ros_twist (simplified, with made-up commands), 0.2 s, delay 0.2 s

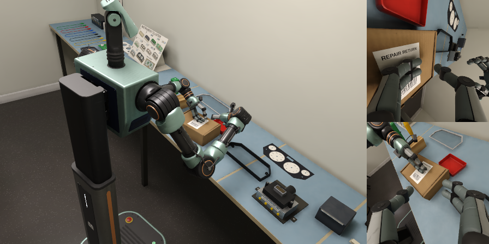R 550 -194 1022, 35 70 -62, 70 -63 -32, 57, tips 0 -38 146, 12 37 147, -12 36 147. L 604 -51 933, -5 -80 -59, -4 -59 81, 24, tips 0 21 146, 12 -20 147, -12 -20 147. Base. Camera -578 -884 1924, 63 52 -58, 67 -74 6

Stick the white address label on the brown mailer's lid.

right_twist: {linear: {x: -0.004, y: 0.000, z: 0.002}, angular: {x: 0.00, y: 0.00, z: 0.00}}
right_gripper: {position: 0.073}
right_thumb: {thumb_x: 0.000, thumb_y: -0.007, thumb_z: 0.000}
right_index: {index_x: 0.000, index_y: 0.014, index_z: 0.000}
right_middle: {middle_x: 0.000, middle_y: 0.006, middle_z: 0.000}
left_twist: {linear: {x: -0.047, y: 0.153, z: 0.089}, angular: {x: 0.17, y: -0.35, z: 0.00}}
left_gripper: {position: 0.030}
left_thumb: {thumb_x: 0.000, thumb_y: 0.005, thumb_z: 0.000}
left_index: {index_x: 0.000, index_y: 0.008, index_z: -0.008}
left_middle: {middle_x: 0.000, middle_y: 0.000, middle_z: 0.000}
cmd_vel: {linear: {x: 0.000, y: 0.000}, angular: {z: 0.00}}
